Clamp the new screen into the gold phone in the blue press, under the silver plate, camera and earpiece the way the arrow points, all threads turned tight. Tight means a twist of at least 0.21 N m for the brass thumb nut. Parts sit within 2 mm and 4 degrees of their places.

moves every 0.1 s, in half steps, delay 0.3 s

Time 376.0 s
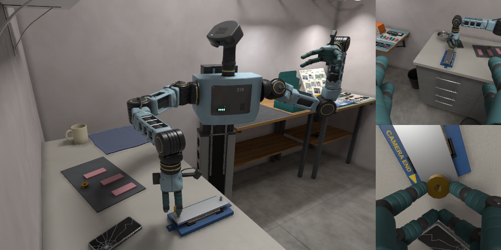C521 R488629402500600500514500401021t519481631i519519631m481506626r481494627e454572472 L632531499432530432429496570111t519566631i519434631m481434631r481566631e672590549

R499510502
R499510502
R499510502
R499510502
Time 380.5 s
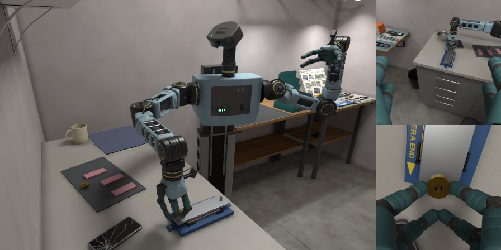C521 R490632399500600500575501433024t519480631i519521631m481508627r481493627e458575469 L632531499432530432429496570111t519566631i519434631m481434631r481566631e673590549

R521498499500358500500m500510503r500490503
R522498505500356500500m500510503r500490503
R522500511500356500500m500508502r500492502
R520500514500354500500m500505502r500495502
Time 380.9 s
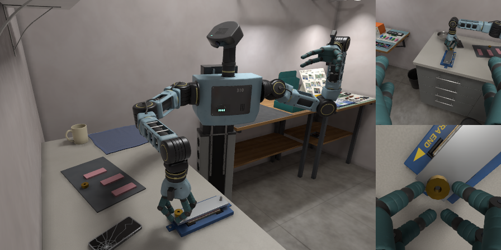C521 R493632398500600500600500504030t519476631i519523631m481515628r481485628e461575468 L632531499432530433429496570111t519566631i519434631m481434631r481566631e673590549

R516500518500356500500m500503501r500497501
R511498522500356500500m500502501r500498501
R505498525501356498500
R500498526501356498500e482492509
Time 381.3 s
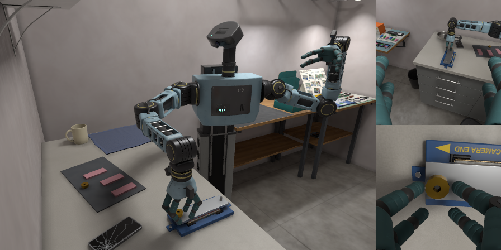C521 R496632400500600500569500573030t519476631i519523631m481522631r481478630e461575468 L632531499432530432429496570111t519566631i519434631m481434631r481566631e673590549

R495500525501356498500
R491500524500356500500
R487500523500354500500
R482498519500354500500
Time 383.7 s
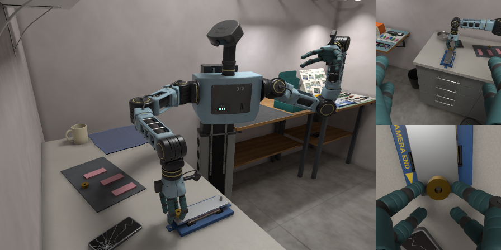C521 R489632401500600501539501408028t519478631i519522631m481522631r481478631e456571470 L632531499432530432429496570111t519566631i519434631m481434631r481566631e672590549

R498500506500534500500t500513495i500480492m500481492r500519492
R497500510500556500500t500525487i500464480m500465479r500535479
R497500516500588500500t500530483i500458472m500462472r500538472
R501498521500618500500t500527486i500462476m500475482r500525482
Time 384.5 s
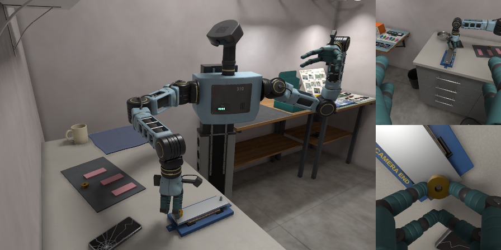C521 R489633405500600500457500410019t519483630i519518630m481505626r481495625e453572472 L632531499432530433429496570111t519566631i519434631m481434631r481566631e672590549

R520498511500646500500e503496500
R521498507500646500500t500523489i500465480r500521487e508498494
R522498502500644500500i500466480m500479487
R521498497498644499500r500520487
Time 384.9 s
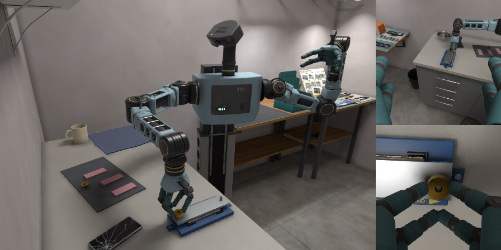C521 R491633407500600500406500466019t518483630i519518630m481505626r481495626e452571473 L633531499432530433429496570111t519566631i519434631m481434631r481566631e672590549

R519498492498644499500m500480487
R517498488500646500500t500522489i500466481
R513498485500646500500
R510498482500646500500
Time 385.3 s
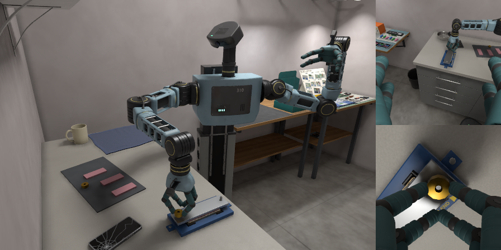C521 R495633407500600500414500551019t518483630i519518630m481505626r481495626e454571472 L633531499432530433429496570111t519566631i519434631m481434631r481566631e673590549

R505498481499644502500t501522490i500467482m500481488r500519488
R499498479499644502500
R494498479499644502500
R490498481497644500500
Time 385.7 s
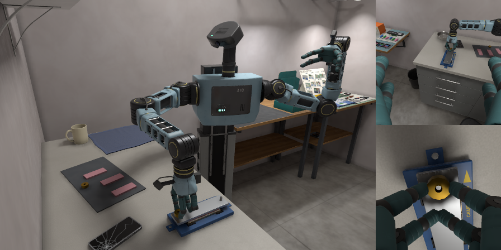C521 R498633403500600501496499600019t518483630i519518630m481505626r481495626e458572469 L632531499432530432429496570111t519566631i519434631m481434631r481566631e673590549

R486498483497644500500
R482498488500644500500
R479498491500644500500e506494499
R477498497500644500500
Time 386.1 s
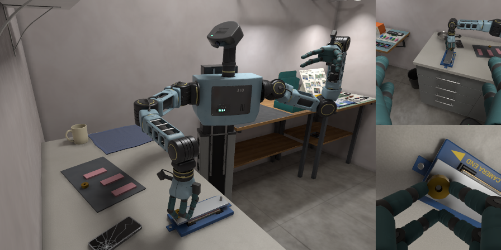C521 R496633400500600500567500574019t519483630i519518630m481505626r481495626e461572468 L633531499432530432429496570111t519566631i519434631m481434631r481566631e673590549

R476498501499644502500
R476498507499644502500
R478498511500644500500
R480498515500638500500
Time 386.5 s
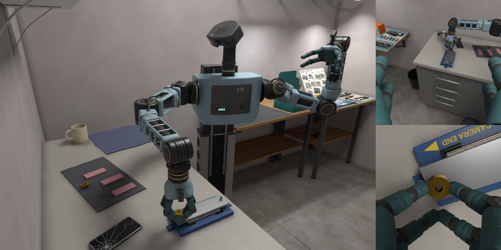C521 R492633398500600500600500495019t519483630i519518630m481505626r481495626e461572468 L632531499432530432429496570111t519566631i519434631m481434631r481566631e672590549

R487498513500596500500
R494498508500550500500
hold
hold
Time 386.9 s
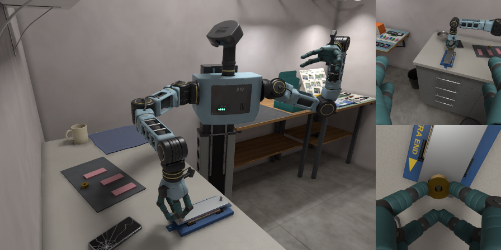C521 R489633400500600500566500425019t519483630i519518630m481505626r481495626e458572470 L632531499432530433429496570111t519566631i519434631m481434631r481566631e672590549

hold
R500498500500494500500t500516494i500474488m500485492r500514492
R501498498500484500500t500506498i500491497m500495497r500505497
R503498497500466500500t500499500i500501500m500501500r500499500
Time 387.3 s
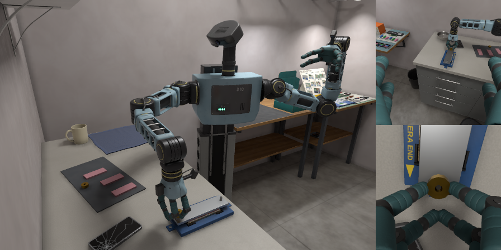C521 R489633400500600500561500421019t519483630i519518630m481505626r481495626e457572470 L632531499432530432429496570111t519566631i519434631m481434631r481566631e672590549

R507498495500444500500t500497500i500503500m500503500r500497500
R511498493500412500500t500497500i500504500m500504500r500497500
R516498493500382500500
R519498495500364500500r500498500
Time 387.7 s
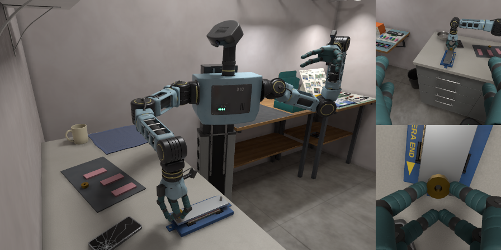C521 R490633399500600500578500438025t519479630i519521630m481508627r481492626e458572469 L632531499432530432429496570111t519566631i519434631m481434631r481566631e672590549

R523498501500358500500i500499500m500507502r500493502
R522498505500356500500i500500501m500510503r500490503
R522500511500356500500t500499501m500510504r500489504
R519500515500356500500m500508503r500492503
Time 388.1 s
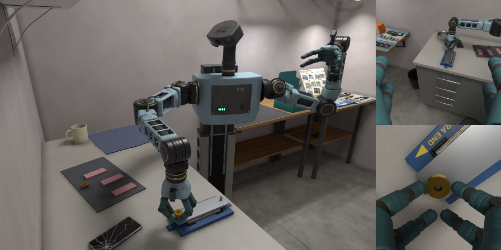C521 R493633398500600500600500503028t519478630i519523630m481511627r481489627e461572468 L632531499432530432429496570111t519566631i519434631m481434631r481566631e672590549

R516500518500356500500i500501500r500494502e493494505
R511498522500354500500m500503501
R507498524500354500500
R500500526501356498500
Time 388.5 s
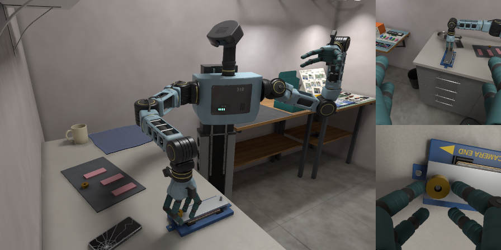C521 R497633400500600500561500579030t519477631i519523631m481521631r481479631e461572468 L632531499432530432429496570111t519566631i519434631m481434631r481566631e672590549

R495500525501356498500m500501500
R491498524501356498500
R488498521500356500500
R483498520500356500500
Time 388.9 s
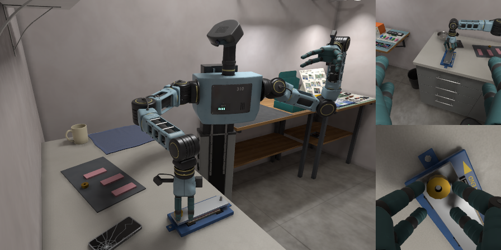C521 R497633404500600500477500597030t519477631i519524631m481523631r481477631e458572470 L632531499432530433429496570111t519566631i519434631m481434631r481566631e672590549

R480500515500356500500
R477500509500356500500
R475500505500354500500
R474498500500354500500
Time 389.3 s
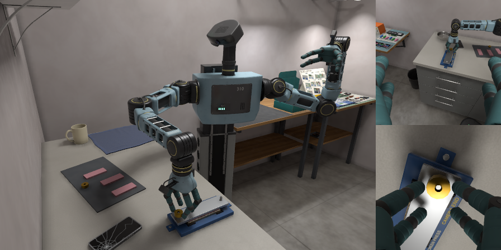C521 R494633407500600500406500533030t519477631i519524631m481523631r481477631e454572472 L632531499432530433429496570111t519566631i519434631m481434631r481566631e672590549

R475498495500356500500
R479498491500356500500e501494498
R483500486500356500500
R487498481500354500500
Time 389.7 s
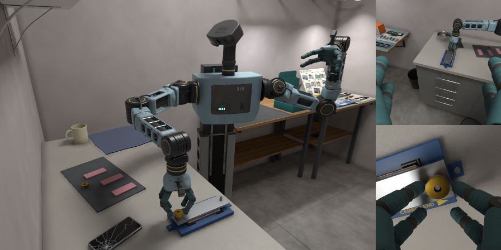C521 R491633407500600500409500458030t519477631i519524631m481523631r481477631e452572473 L632531499432530432429496570111t519566631i519434631m481434631r481566631e672590549

R491498480500354500500
R497498479500354500500
R497500482500364500500e521492484
R499500489500406500500e516486490
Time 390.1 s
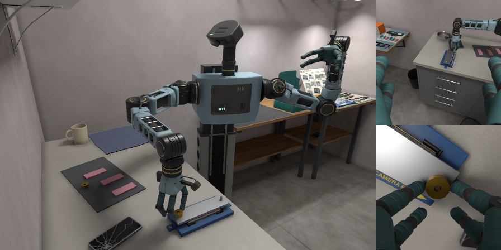C521 R488633404500600500476500403030t519477631i519524631m481523631r481477631e453571472 L632531499432530432429496570111t519566631i519434631m481434631r481566631e672590549

hold
R499496502499486502500
hold
hold
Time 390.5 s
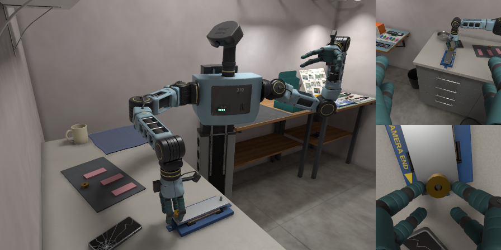C521 R488633401500600500538500407030t519477631i519524631m481523631r481477631e456570470 L633531499432530432429496570111t519566631i519434631m481434631r481566631e673590549

R502500501t500506500i500495500m500495500r500505500
R504500501501502498500
R503500503501508498500t500506500i500495500m500495500r500505500
R502500504500516500500t500502500i500499500r500502500
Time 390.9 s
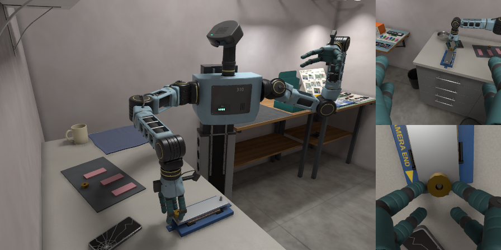C521 R488633401499600500538500408026t519480631i519522631m481521631r481479631e456569471 L632531499432530432429496570111t519566631i519434631m481434631r481566631e672590549

R499500507500534500500t500514494i500481493m500483493r500517493
R498500512500556500500t500524488i500466482m500469483r500531483
R500498516500588500500t500527486i500463478m500468480r500532480
R502498520500618500500t500523488i500466481m500481488r500519488
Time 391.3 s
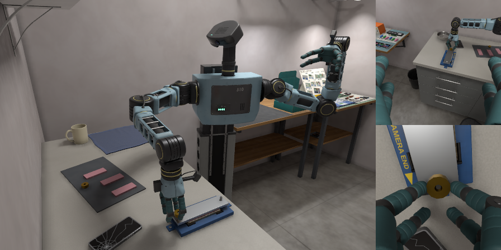C521 R488633402500600500525500403021t519482631i519519631m481510628r481490628e456570471 L632531499432530432429496570111t519566631i519434631m481434631r481566631e672590549

R505498522500636500500t500521490i500469484m500484491r500516491
R509498520498644499500t500520491i500470485m500485492r500514492
R513498519500646500500m500486492
R517498517500646500500i500471485e497494500
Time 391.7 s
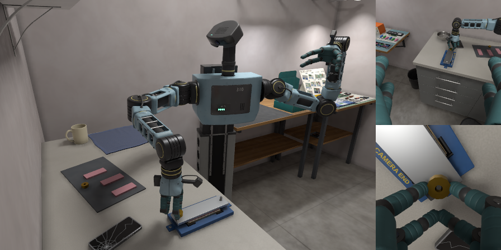C521 R488633405500600501467500406020t519483630i519519631m481505626r481495626e453570472 L632531499432530433429496570111t519566631i519434631m481434631r481566631e672590549

R520498511500646500500t500519491m500486492r500514492
R522498505500646500500
R522498502500644500500
R521498497500644500500
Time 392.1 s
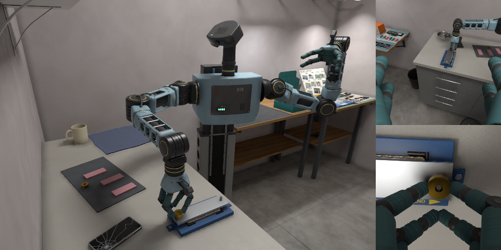C521 R491633407500600500406500466020t519483630i519519631m481505626r481495626e452569473 L632531499432530432429496570111t519566631i519434631m481434631r481566631e672590549

R519498492497644500500t500520491i500469484m500485491r500515491
R517498488497646500500
R514498483498646499500e523496485
R510498482500644500500
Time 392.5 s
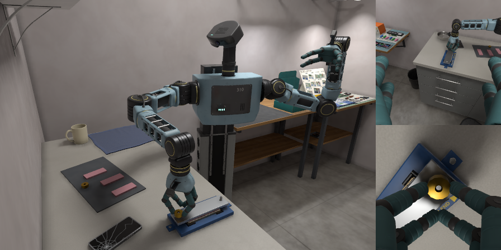C521 R496633407500600500420500560020t518483630i519519631m481505626r481495626e455570471 L633531499432530432429496570111t519566631i519434631m481434631r481566631e672590549

R505498481500644500500
R501498480499644502500
R495498481499644502500
R490498481499644502500
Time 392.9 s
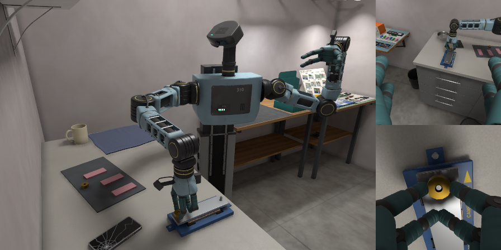C521 R498633403500600501485499599020t518483630i519519631m481505626r481495626e459569469 L632531499432530432429496570111t519566631i519434631m481434631r481566631e673590549

R486498483500644500500
R482498488498644499500
R479498491497644500500
R478498495499644502500e500494500
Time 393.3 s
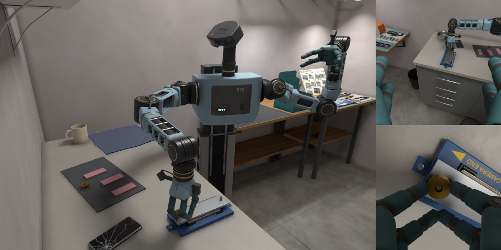C521 R496633400500600501567500574020t518483630i519519631m481505626r481495626e462570467 L632531499432530432429496570111t519566631i519434631m481434631r481566631e672590549

R476498501500646500500i499469483m500484491r500516491e494490501
R476498507500646500500e491492505
R478498511500644500500
R481498513500636500500t501521491i499469484
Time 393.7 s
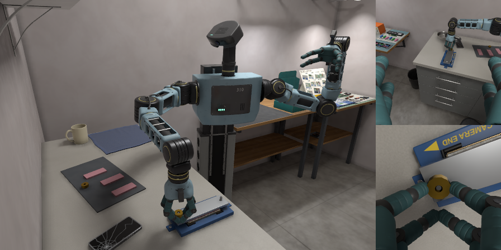C521 R492633398500600500599500484020t518483630i519519631m481505626r481495626e461569468 L632531499432530432429496570111t519566631i519434631m481434631r481566631e672590549

R488498511500596500500i499469484
Ri499469484
Rt500518493i499472486m500487493r500513493
Rt499515495i499477490m500491496r500509496
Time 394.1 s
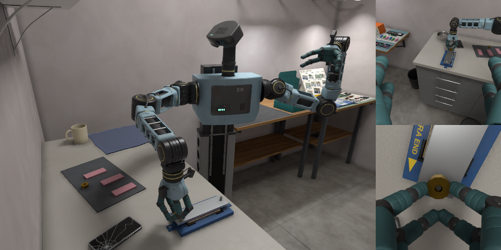C521 R489633400500600500564500423020t519483630i519519631m481505626r481495626e458568469 L632531499432530433429496570111t519566631i519434631m481434631r481566631e672590549

Rt499517493i499474488m500489494r500511494
Rt500514495i499479491m500490495r500510495
R502498501500494500500t500505498i500493497m500497498r500503498
R502498501500486500500t501499500i500501500m500501500r500499500
R504498498500468500500t500497500i500503500m500503500r500497500
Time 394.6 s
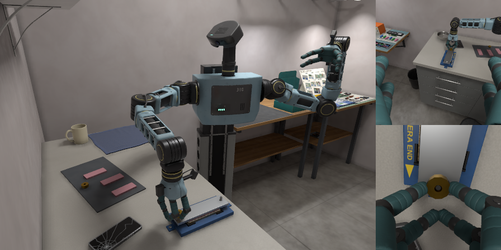C521 R489633400500600500561500421020t519482631i519518631m481506626r481494626e458568469 L632531499432530432429496570111t519566631i519434631m481434631r481566631e672590549

R507498495500446500500t500496500i500505500m500504500r500496500
R511498493500412500500i500504500
R515500494500382500500i500501500
R519500495500364500500m500508502r500492502
